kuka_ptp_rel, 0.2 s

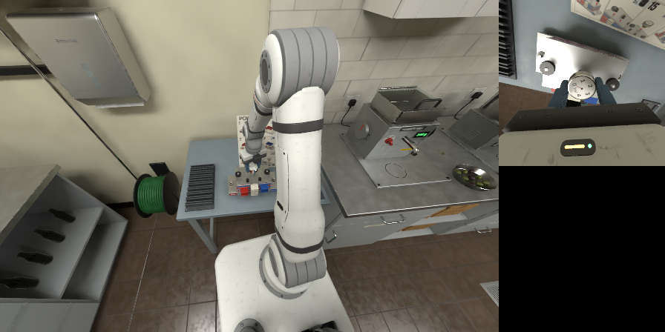R joints 0 23 125 0 33 167, 480 -1 1004, 0 0 -100, 23 -97 0, 48. Torso joints 594. Base. Camera -2 133 1620, 62 -15 -77, -23 -97 0

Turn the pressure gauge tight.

PTP_REL {A1 0.02, A2 0.02, A3 -0.01, A4 0.02, A5 -0.02, A6 0.27}
GRIP(37.7)
